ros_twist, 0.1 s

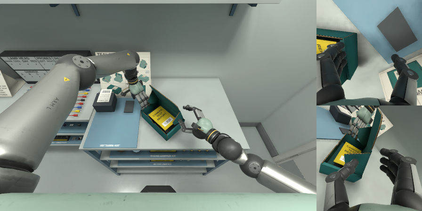R 471 -129 1042, 79 55 -26, 56 -48 68, 51, tips 0 -35 145, 23 33 146, 0 34 146, -23 34 147. L 653 121 930, -14 -13 -98, 72 67 -19, 110, tips 0 64 145, 23 -64 146, 0 -63 146, -23 -64 146. Base. Head 0 52. Camera 128 -1 1560, 61 0 -79, 0 -100 0

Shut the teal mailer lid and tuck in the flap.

right_twist: {linear: {x: 0.066, y: 0.058, z: 0.002}, angular: {x: -0.14, y: -0.09, z: 0.09}}
right_gripper: {position: 0.052}
right_thumb: {thumb_x: 0.000, thumb_y: 0.000, thumb_z: 0.000}
right_index: {index_x: 0.000, index_y: 0.000, index_z: 0.000}
right_middle: {middle_x: 0.000, middle_y: 0.000, middle_z: 0.000}
right_ring: {ring_x: 0.000, ring_y: 0.000, ring_z: 0.000}
left_twist: {linear: {x: -0.002, y: -0.001, z: -0.013}, angular: {x: 0.00, y: 0.00, z: 0.00}}
left_gripper: {position: 0.095}
left_thumb: {thumb_x: 0.000, thumb_y: 0.000, thumb_z: 0.000}
left_index: {index_x: 0.000, index_y: 0.000, index_z: 0.000}
left_middle: {middle_x: 0.000, middle_y: 0.000, middle_z: 0.000}
left_ring: {ring_x: 0.000, ring_y: 0.000, ring_z: 0.000}
cmd_vel: {linear: {x: 0.000, y: 0.000}, angular: {z: 0.00}}
head: {pan: 0.00, tilt: 0.00}
